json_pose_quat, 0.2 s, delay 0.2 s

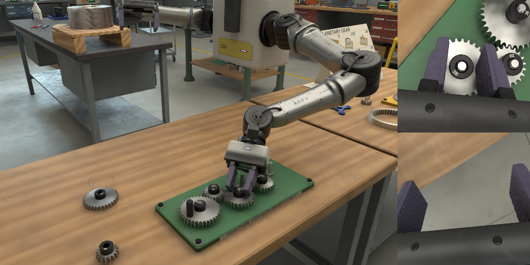R 542 45 355, 25 38 -89, 92 -37 10, 94. L 591 571 56, 71 41 -57, 50 -87 0, 33. Base. Camera 1041 1018 493, -54 -72 -43, -80 60 -1
{"right": {"position": [0.542, 0.045, 0.355], "rotation": [0.088, -0.800, -0.553, -0.216], "gripper": 0.094}, "left": {"position": [0.591, 0.571, 0.056], "rotation": [0.118, -0.857, -0.227, -0.446], "gripper": 0.033}, "base": [0.000, 0.000, 0.000]}

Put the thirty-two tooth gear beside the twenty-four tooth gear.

{"right": {"position": [0.543, 0.045, 0.355]}, "left": {"position": [0.591, 0.571, 0.065], "rotation": [0.119, -0.857, -0.227, -0.446], "gripper": 0.038}}
